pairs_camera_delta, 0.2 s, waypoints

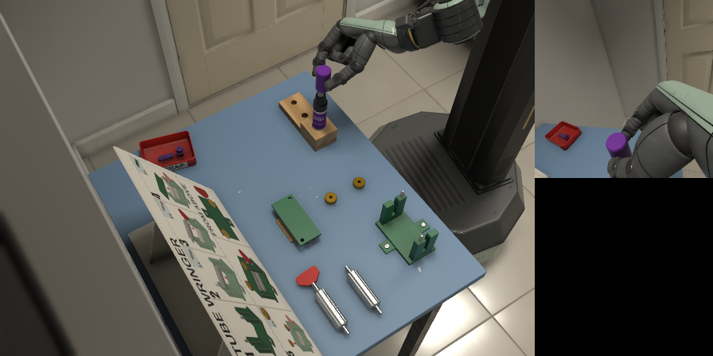R 111 -198 1143, -60 71 38, -49 -70 52, 11, tips 19 34 148, 21 74 150, 8 54 76, -13 51 67. Base. Camera 1036, -4 -56 -83

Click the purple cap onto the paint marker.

position x=-2 y=+1 z=+3 rotation rx=+0.0 ry=+0.0 rz=-0.1 grip=-11 thumb thumb_x=+3 thumb_y=+29 thumb_z=-10 index index_x=+5 index_y=-28 index_z=-11 middle middle_x=+0 middle_y=-1 middle_z=+1 ring ring_x=+0 ring_y=+0 ring_z=+0 | base forward=+0 left=+0 turn_left=+0.0
